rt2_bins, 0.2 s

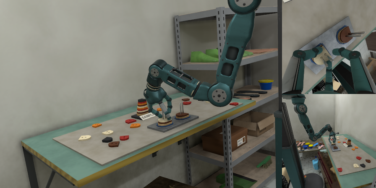R 444 76 65, 0 -47 -89, -87 -44 23, 38, tips 0 -30 153, 17 10 150, -28 16 153. Base. Camera -428 905 409, 77 -61 -20, -64 -76 -11

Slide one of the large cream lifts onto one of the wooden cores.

0 128 128 128 128 128 128 215 128 126 128 130 129 128 128 128 128 128 128 128
